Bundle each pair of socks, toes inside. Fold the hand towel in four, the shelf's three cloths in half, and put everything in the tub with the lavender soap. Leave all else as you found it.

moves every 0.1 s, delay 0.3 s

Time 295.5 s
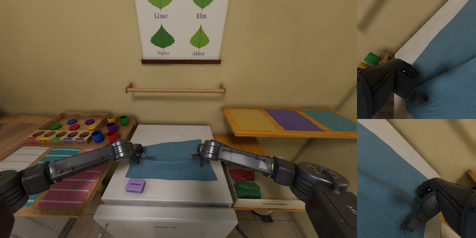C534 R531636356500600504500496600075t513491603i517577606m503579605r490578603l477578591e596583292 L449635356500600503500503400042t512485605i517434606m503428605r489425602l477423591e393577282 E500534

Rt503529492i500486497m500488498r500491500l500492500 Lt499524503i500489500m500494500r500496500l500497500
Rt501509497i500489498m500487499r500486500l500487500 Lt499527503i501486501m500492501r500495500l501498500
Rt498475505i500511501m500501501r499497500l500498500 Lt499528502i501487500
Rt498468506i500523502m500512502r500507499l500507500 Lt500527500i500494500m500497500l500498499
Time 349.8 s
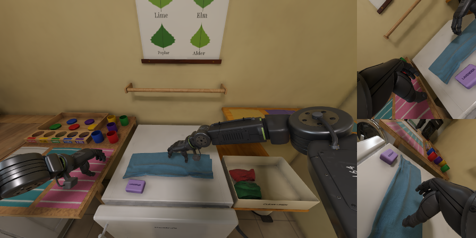C535 R500622343496600502405495531072t512497604i518582605m503582605r489582603l476582589e583548303 L426600318502598518483518403043t512488605i518433606m503432605r489432602l477430592e373554229 E500534

R485513503500486500500
R493507501501492500500
hold
hold
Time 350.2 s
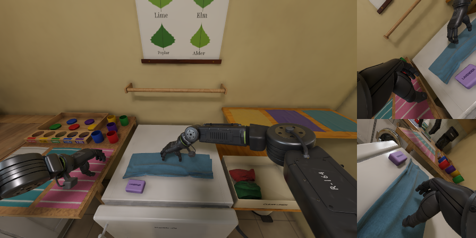C535 R492628346497600499400497504072t512497604i518582605m503582605r489582603l476581589e573563307 L426600318502598518483518403043t512488605i518433606m503432605r489432602l477430592e373554229 E500534

hold
hold
R500502499
R500506499
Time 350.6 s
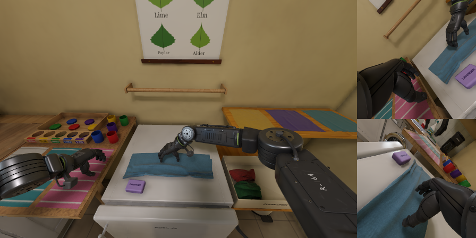C535 R491630346497600500400497500072t512497604i518582605m503582605r489582603l476581589e572564307 L426600318502598518483518403043t512488605i518433606m503432605r489432602l477430592e373554229 E500534

R501509498
R501510499
R501510499
R501509499
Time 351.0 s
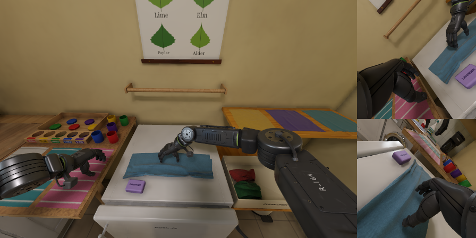C535 R490631346497600500400497500072t512497604i518582605m503582605r489582603l476581589e572565307 L426600318502598518483518403043t512488605i518433606m503432605r489432602l477430592e373554229 E500534

R501506499
R501503499
hold
hold
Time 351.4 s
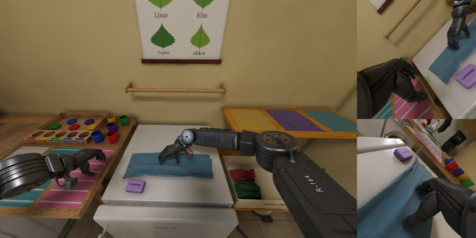C535 R490634346497600500400497500072t512497604i518582605m503582605r489582603l476581589e571567307 L426600318502598518483518403043t512488605i518433606m503432605r489432602l477430592e373554229 E500534

hold
hold
R501501499
hold
R501502499
Re499499500
Rt501500500
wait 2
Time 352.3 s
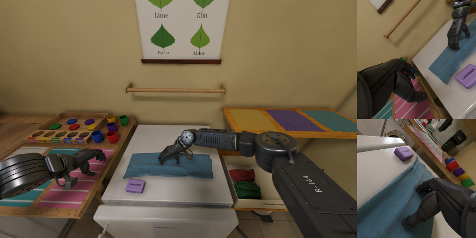C535 R490635346498600500400498500072t512497604i518582605m503582605r489582603l476581589e571568307 L426600318502598518483518403043t512488605i518433606m503432605r489432602l477430592e373554229 E500534

Rm501500500
Rt500507501i500497500m500499500r500496500l500497501
Rt501521501i499490501m500495500r500494500l500496502 L501499499
Rt502534498i499484501m500491500
Rt502534497i499484501m500491500r500496500l500499500
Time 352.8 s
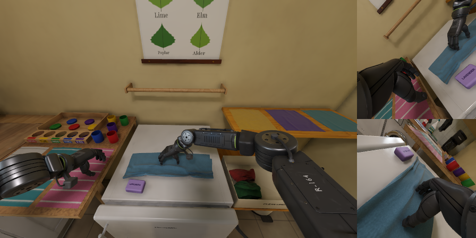C535 R490635346498600501400498500072t512497604i518581605m503582605r489582603l477581589e571567307 L426600318502598518483518403043t512488605i518433606m503432605r489432602l477430592e373554229 E500534

Rt502530493i500485498m500490499r500495500l500496501
R501502500t501518494i500484496m500484498r500490500l500491501
Rt500504498i500487497m500486499r500486500l500486500
Rt499495502i500495499m500491500r500484500l500485500
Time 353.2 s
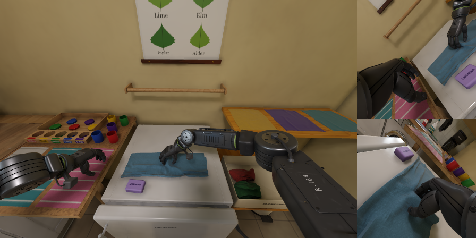C535 R490635346498600501400498500031t514527603i517567607m503573605r489576603l477576591e571567307 L425600318502598518483518403043t512488605i518433606m503432605r489432602l477430592e373554229 E500534

Rt499491504i500500501r500487500l500489500
Rt499491503i500503501m500500501r500494500l500495500
Rt499485503i501510502m500507501r500506500l500506501
Rt499478502i501517501m500514501r500512500l500515500
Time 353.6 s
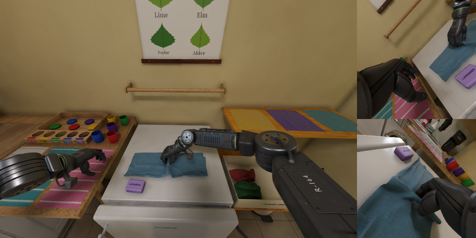C535 R491635346497600500400497500010t514534601i517554603m503558604r489560603l477561592e571567307 L426600318502598518483518403043t512488605i518433606m503432605r489432602l477430592e373554229 E500534

Rt500477502i501518501m500515501r500516500l500516499
R501501500t500478501i500515500m500512500r500512499l501510499
Rt501482500i500507500m500506500r500508499
Rt501486499i500502500m500502500
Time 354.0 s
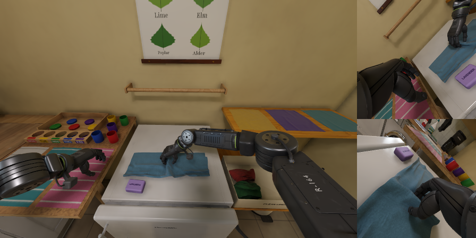C535 R490635347497600500400497500035t512519604i518565605m503567605r489564603l476568593e571567307 L426600318502598518483518403043t512488605i518433606m503432605r489432602l477430592e373554229 E500534

Ri500499500m500499500l500501500
Rt500499500i500498500m500497500r500498500l500499500
Rt500505500i500497500
Rt500506500
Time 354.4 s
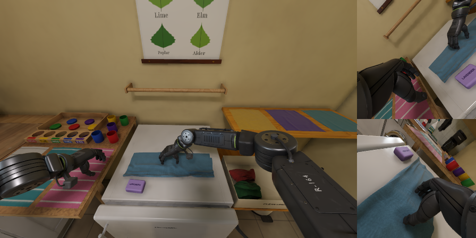C535 R490635347498600500400498500063t513500604i518575605m503575605r489574602l477575592e571567307 L426600318502598518483518403043t512488605i518433606m503432605r489432602l477430592e373554229 E500534

Rt500506500
Rt500508501i500497500m500498500r500498500l499500499
Rt501522499i500489499m500493499r500494500l499497499
Rt502535495i499482498m500489499r500494500l499497499
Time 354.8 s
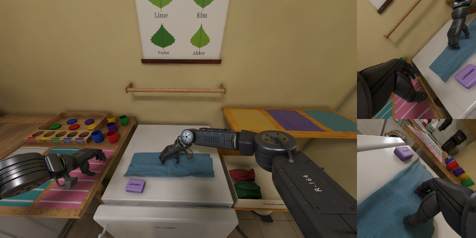C535 R491635347498600500400498500059t513501604i518573605m503573605r489573602l478571593e571567307 L426600318502598518483518403043t512488605i518433606m503432605r489432602l477430592e373554229 E500534

Rt503539491i499480497m500488498r500494500l499496499
Rt503525492m500490498r500494500l499497499
R501500500t501505498i500496499m500496499r500496500
R501499500500500500500t498483505i501509501m500504501r500501500l500501500
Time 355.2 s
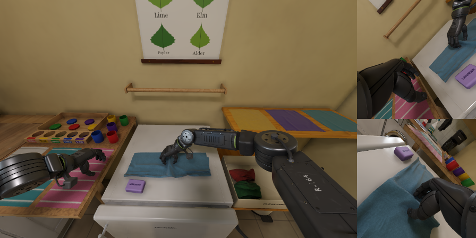C535 R490635347498600500400498500015t514532601i517556604m503563604r489566602l477567592e571567307 L426600318502598518483518403043t512488605i518433606m503432605r489432602l477430592e373554229 E500534

Rt498473506i501514502m500508502r500504500l500504500
Rt498476505i501515502m500508502
Rt499484502i500512501m500506501r500503500
Rt500489501i500505500
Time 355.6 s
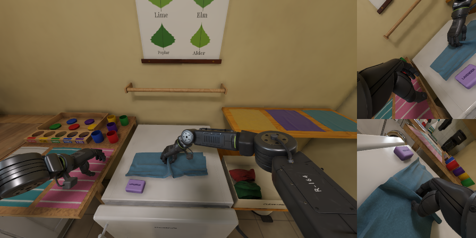C535 R491635347497600500400497500015t514531601i517556604m503561604r489564602l476566592e571567307 L426600318502598518483518403043t512488605i518433606m503432605r489432602l477430592e373554229 E500534

Rt500491500i499500500m500501500
Rt500498500i500497500m500497500r500498500l501498500
Rt500507500m500499500r500496500l501496500
Rt501521497i500492499m500496499
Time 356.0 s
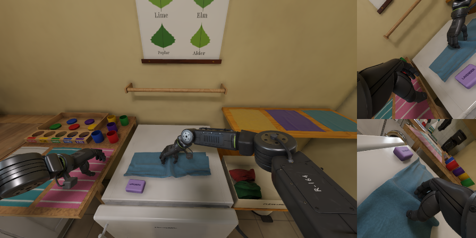C535 R490635347498600500400498500044t512512604i518569605m503568605r489568602l476569592e571567307 L426600318503598518483518403043t512488605i518433606m503432605r489432602l477430592e373554229 E500534

R501501499t503533491i500486498m500493498l500498500
Rt504535487i499482497m500490498r500497500l500498500
Rt503522491m500491499r500494500l500495500
Rt500503500i500494499r500492500l500493500
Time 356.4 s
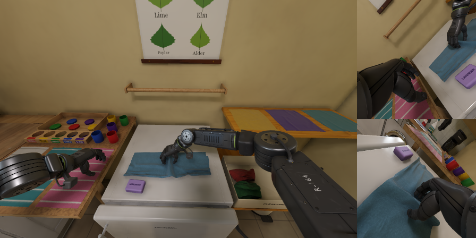C535 R491635347498600500400498500030t513522603i518563605m503565605r489564602l477565592e570567307 L426600318502598518483518403043t512488605i518433606m503432605r489432602l477430592e373554229 E500534

R501499499t499497502i500496499r500495500
R501499500t499489505i501500500m500501501r500499500l500499500
Rt498480507i500505501m500504502r500503500l500503500
Rt498478507i500507502m500505502r500504500l500504500
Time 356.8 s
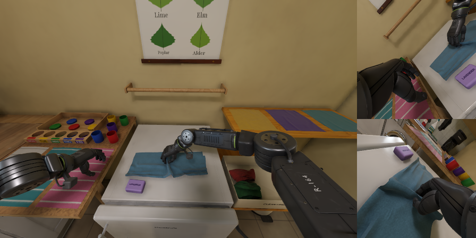C535 R490635347498600500400498500000t515543597i517554604m503556603r489558602l477559592e570567307 L426600318502598518483518403043t512488605i518433606m503432605r489432602l477430592e373554229 E500534

hold
Ri500504501m500503501
Rt500493500i500501500m500501500
hold
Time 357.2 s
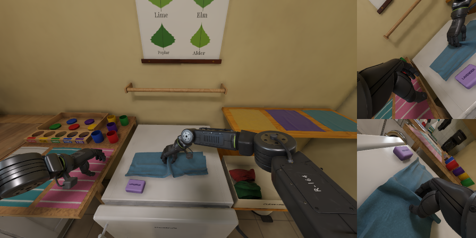C535 R490635347497600500400497500022t513525604i517558605m503559605r489560602l477561592e570567307 L426600318502598518483518403043t512488605i518433606m503432605r489432602l477430592e373554229 E500534

Rt500494500
hold
Rt501504500i500497500m500498500r500495500l500496500
Rt502520495i500490497m500495498r500494500l500494500
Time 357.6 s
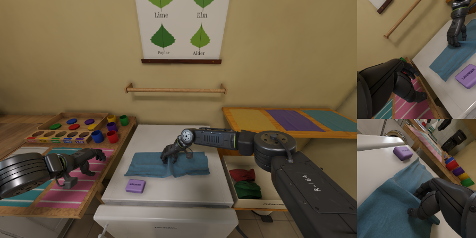C535 R490635347498600500400498500030t512518604i517560605m503560605r489561602l477562592e570567307 L426600318502598518483518403043t512488605i518433606m503432605r489432602l477430592e373554229 E500534

Rt504532488i500483495m500491497
R501501500t504532486i500483494m500490497r500496500l500496500
Ri500488496m501492498r500496500l500496500
Rt502514493r500496500l500496500
Rt501510496i499490497m500496499r500496500l500496500
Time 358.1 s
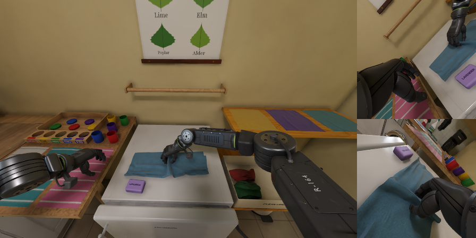C535 R490635347498600500400498500002t514537599i518550603m503554603r489555602l477557592e570567307 L426600318502598518483518403043t512488605i518433606m503432605r489432602l477430592e373554229 E500534

Rt501513494i499487496m500495499r500497500l500497500
Rt501512494r500497500l500497500
R501499500t502518491i499484494m500493498r500497500l500497500
Rt502519489i498483493m500492497
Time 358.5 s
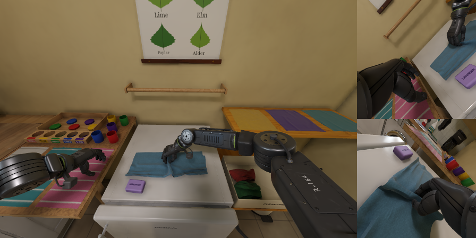C535 R490635347498600500400498500000t515539599i518551604m504551603r489551602l477553592e570567307 L426600318502598518483518403043t512488605i518433606m503432605r489432602l477430592e373554229 E500534

Rt502520489r500498500
R501500500t502521488i499481492m501492497r500498500l500498500
hold
hold
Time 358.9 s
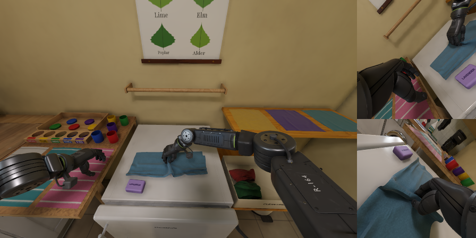C535 R490635348498600500400498500000t514539600i516551604m503549603r489547602l477549592e570567307 L426600318502598518483518403043t512488605i518433606m503432605r489432602l477430592e373554229 E500534

Ri503480492r500499500l500499500
Rm500493497r500499500
Rt503521487
Rt503522487m500492497r500499500l500499500
R501500499i502479492
Rr500499500
Ri502479491r500499500l500499500
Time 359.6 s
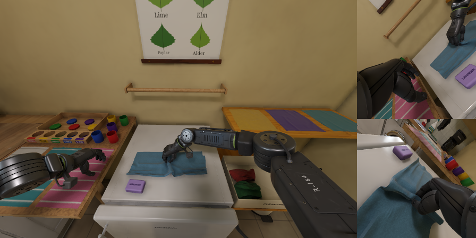C535 R490635348498600500400498500000t514539600i514551605m503547604r489545602l476546592e570568307 L426600318502598518483518403043t512488605i518433606m503432605r489432602l477430592e373554229 E500534

R500497500t503523486i503478491m501492497r500498500
R499493499
R499488499l501499500
R499484499t501524485m500493496r500499500
R500480499i499477490m500493496l500499500
R500478498l500499500
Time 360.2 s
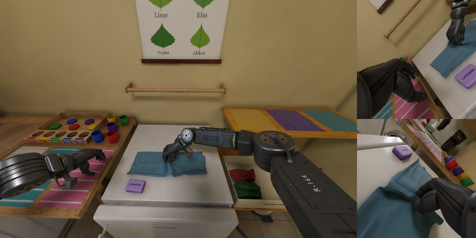C535 R490634348498600500400498500000t517539601i517551606m504545604r489543602l476545592e570567307 L426600318502598518483518403043t512488605i518433606m503432605r489432602l477430592e373554229 E500534

R501474498
R501471498e502481501
R501468498m500493497
R501466497
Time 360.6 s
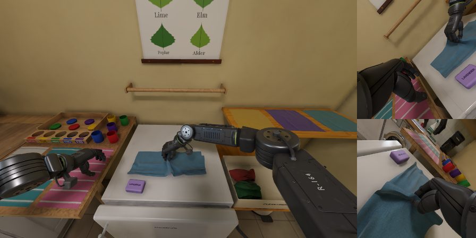C535 R490628348498600500400498500000t517539601i518551606m504545604r489542602l477544592e571564307 L426600318502598518483518403043t512488605i518433606m503432605r489432602l477430592e373554229 E500534

R501464497
R501463497t500525485r500499500l500499500
R502462497500502499500
R502461497500503499500e503475497
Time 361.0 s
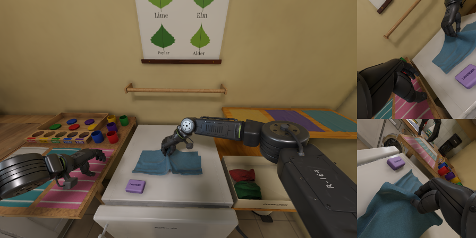C535 R490617347498600500400498500000t517539601i518550606m504544604r489542602l477544592e573556307 L426601318503598518483518403043t512488605i518433606m503432605r489432602l477430592e373554229 E500534

R504460496500504499500i498476489m500493496e504473496
R506459495500504499500t500525484e507473494
R507457495500504499500e506474494
R508455495500505500500r500499500e508475493
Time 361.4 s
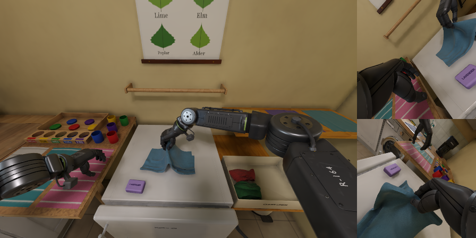C535 R490606347498600501400498501000t517539601i518551606m504544604r489541602l477543592e574551306 L426601318503598518483518403043t512488605i518433606m503432605r489432602l477430592e373554229 E500534

R509454494499505500500e508476492
R509456494499504500500e508477491
R507468495
R505483497500501499500
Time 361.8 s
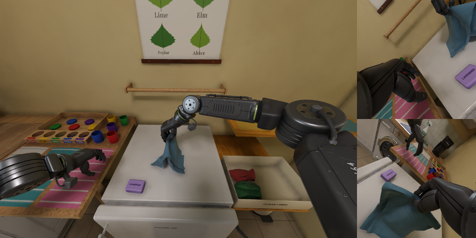C535 R492592346499600501400499506000t518539601i519551606m504543604r489541602l477543592e576541304 L426600318502598518483518403043t512488605i518433606m503432605r489432602l477430592e373554229 E500534

R502494498
hold
hold
hold
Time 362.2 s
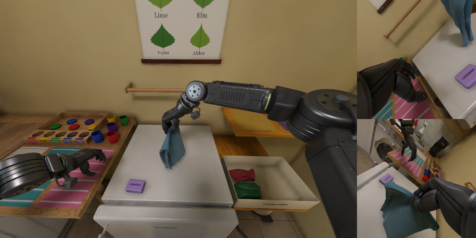C535 R494580344500600500401500510000t518539601i519551606m504543603r489540602l477543592e579535302 L426600318502598518483518403043t512488605i518433606m503432605r489432602l477430592e373554229 E500534

hold
hold
hold
hold
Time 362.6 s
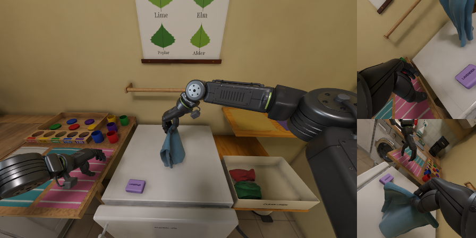C535 R494580344500600500401500510000t518539601i519551606m504543603r489540602l477543592e578534302 L426600318502598518483518403043t512488605i518433606m503432605r489432602l477430592e373554229 E500534

hold
hold
hold
hold
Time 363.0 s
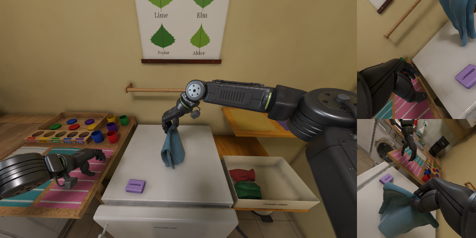C535 R494580344500600500401500510000t518539601i519551606m504543603r489540602l477543592e578534302 L426600318502598518483518403043t512488605i518433606m503432605r489432602l477430592e373554229 E500534

hold
hold
hold
hold
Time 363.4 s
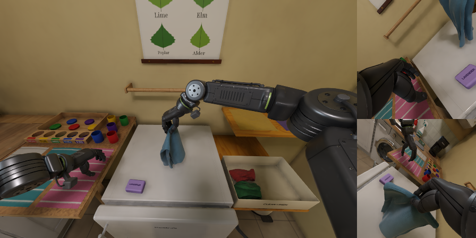C535 R494580344500600500401500510000t518539601i519551606m504543603r489540602l477543592e578534302 L426600318502598518483518403043t512488605i518433606m503432605r489432602l477430592e373554229 E500534

hold
hold
hold
hold
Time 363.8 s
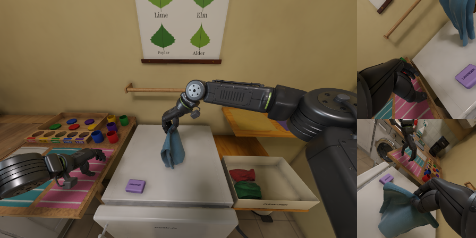C535 R494580344500600500401500510000t518539601i519551606m504543603r489540602l477543592e578534302 L426600318502598518483518403043t512488605i518433606m503432605r489432602l477430592e373554229 E500534

hold
hold
R516497496500504501500
R531495492500509501500
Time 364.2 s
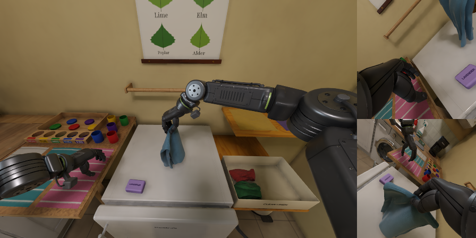C535 R494580344500600500401500510000t518539601i519551606m504543603r489540602l477543592e578534302 L426600318502598518483518403043t512488605i518433606m503432605r489432602l477430592e373554229 E500534

R543494489500512500500
R547494488500513500500e540490476
R547494488500513500500
R546495489500513500500
R545495489500513500500
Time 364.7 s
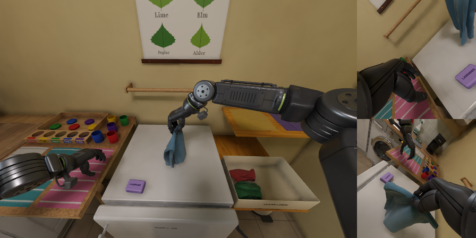C535 R502579343499600500402499518000t518539601i519551606m504543603r489540602l477543592e587533298 L426600318503598518483518403043t512488605i518433606m503432605r489432602l477430592e373554229 E500534

R546496489499512500500
R546495489499512500500e533500470
R546497489499512499500e531501469
R546497489500513499500e529502468
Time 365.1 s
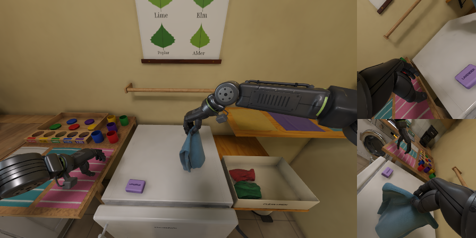C535 R517578339499600501405499532000t518539601i519551606m504543603r489540602l477543592e599531289 L425600318503598518483518403043t512488605i518433606m503432605r489432602l477430592e373554229 E500534

R546498489500513499500e528506468
R546498490500513500500e527508467
R546498490500513500500
R546499490499514500500
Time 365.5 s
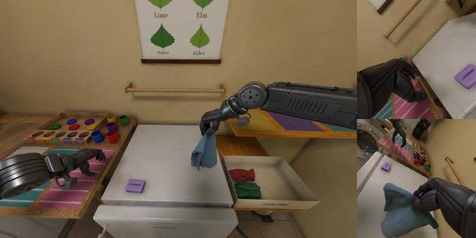C535 R532577336499600500411499546000t518539601i519551606m504543603r489540602l477543592e610532279 L425600318503598518483518403043t512488605i518433606m503432605r489432602l477430592e372554229 E500534

R545500490499515500500
R545500489499516500500
R546500489500516499500
R547501489500516499500
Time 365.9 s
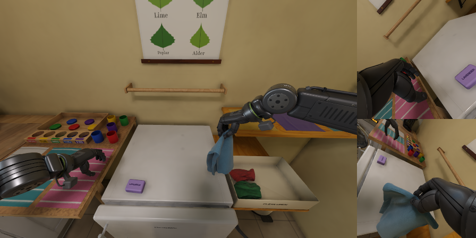C535 R549576333499600500421499561000t518540601i519551606m504543604r489540602l477543592e621537265 L425600318502598518483518403043t512488605i518433606m503432605r489432602l477430592e372554229 E500534

R546501490500516499500t500525484
R546501490500516500500
R546501490500516499500
R546502490500516499500
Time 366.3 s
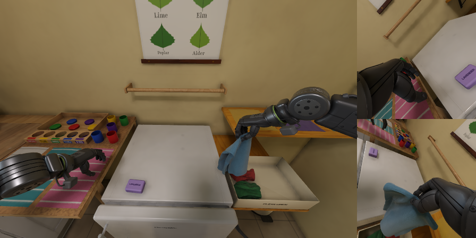C535 R563577330499600500432499573000t518540601i519551606m504543603r489540602l477543592e626542256 L425600318502598518483518403043t512488605i518433606m503432605r489432602l477430592e372554229 E500534

R546502491500516499500
R545502492500516500500
R545502493500516500500
R545503493499516500500
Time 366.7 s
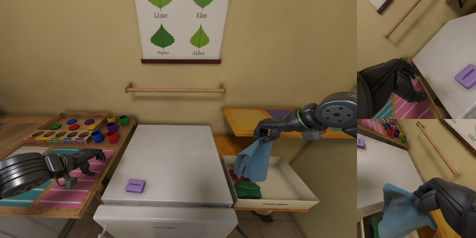C535 R580577326499600500448499586000t518540601i519551606m504543603r489540602l477543592e630552243 L425600318502598518483518403043t512488605i518433606m503432605r489432602l477430592e372554229 E500534

R545503494499516499500
R545504495500515499500
R544505496500514499500e499515486
R544508496500513499500e499516489
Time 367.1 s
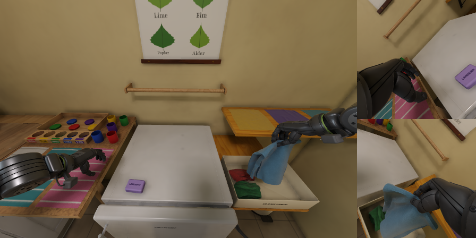C535 R593578325499600501463499593000t518540601i520551606m504543603r489540602l477543592e631557238 L425600318502598518483518403043t512488605i518433606m503432605r489432602l477430592e372554230 E500534

R544511496500512499500
R543515496500512500500
R543517497500512500500
R543518498500512500500
